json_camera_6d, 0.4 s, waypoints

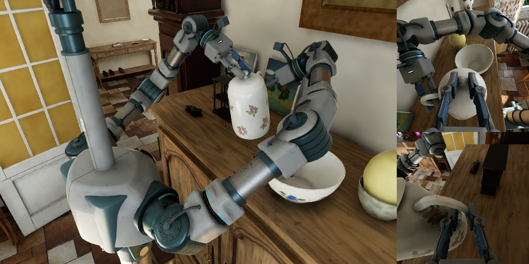R 212 -147 919, -66 33 68, 61 -29 74, 19. L 134 -180 793, 66 70 -26, -74 56 -37, 20. Base. Camera 1899, -4 -86 -51
{"right": {"position": [0.212, -0.147, 0.919], "rotation": [-0.443, -0.896, 0.010, 0.611, -0.294, 0.735], "gripper": 0.019}, "left": {"position": [0.134, -0.180, 0.793], "rotation": [0.116, -0.434, -0.894, -0.740, 0.562, -0.369], "gripper": 0.020}, "base": [0.000, 0.000, 0.000]}

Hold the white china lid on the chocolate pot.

{"right": {"position": [0.271, -0.178, 0.824], "rotation": [-0.654, -0.715, -0.248, 0.522, -0.664, 0.536], "gripper": 0.000}, "left": {"position": [0.188, -0.145, 0.707], "rotation": [-0.004, -0.116, -0.993, -0.573, 0.815, -0.093], "gripper": 0.000}, "base": [0.000, 0.000, 0.000]}
